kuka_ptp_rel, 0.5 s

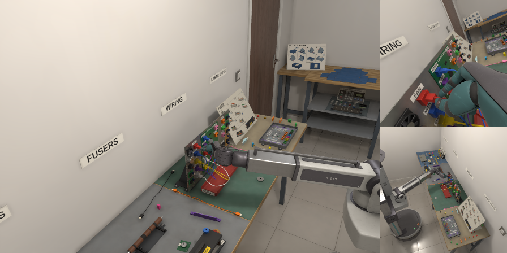R joints -12 97 187 -65 -69 148, 856 -15 1116, 88 -20 -42, -22 -98 0, 0, tips 16 40 123, 16 58 121, 6 37 87, -9 31 78, -18 33 70. Torso joints 601. Base. Camera 409 1231 1964, 34 -81 -47, -93 -35 -6

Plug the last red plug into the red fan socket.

PTP_REL {A1 0.34, A2 -0.05, A3 7.0, A4 0.37, A5 0.51, A6 -0.20}
SET_thumb({thumb_x -0.6, thumb_y 4.6, thumb_z 0.1})
SET_index({index_x 1.5, index_y -5.6, index_z -1.3})
